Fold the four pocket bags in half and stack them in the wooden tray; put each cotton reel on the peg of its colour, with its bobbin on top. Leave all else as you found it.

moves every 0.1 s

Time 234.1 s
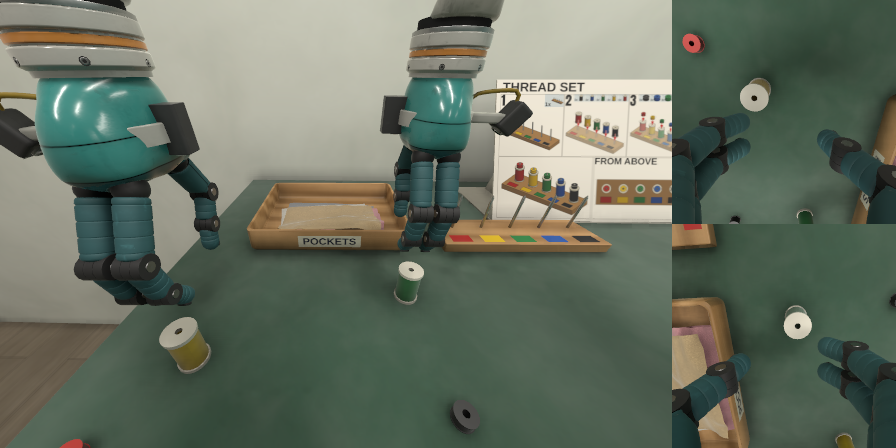C532 R526536308500600502498502400055t500463646i512535647m488536646e594473278 L465536290500600502502498600055t500536646i512464647m488464647e397451278 E503532

R507514492 L490514480
R506515494499501500500 L492515485
R505514495 L494513489
R504511496 L496511492
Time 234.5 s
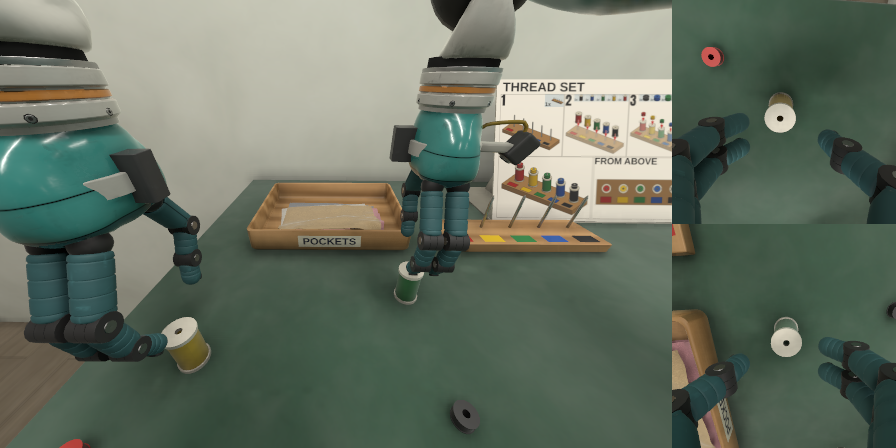C532 R528542306500600500498500400056t500463646i512536647m488536646e596476277 L462541284500600500502500600056t500537646i512464647m488464647e394454276 E503532

R503507497 L497507495
L499504498
R500501500 L500501500
hold
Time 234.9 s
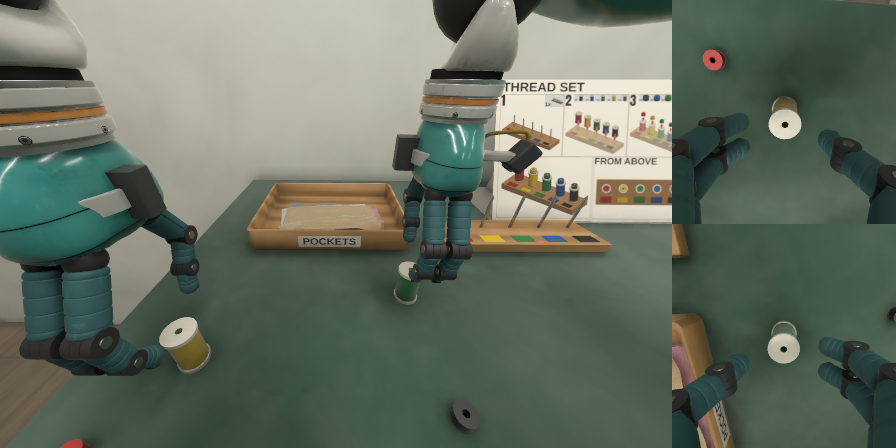C532 R529543305500600500498500400056t500463646i512536647m488536646e597477276 L462543283500600500502500600056t500537646i512464647m488464647e393456276 E503532

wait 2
R500501500 L500501500
R500503500 L500503500
R500507500 L500507501
R500511501 L500511501
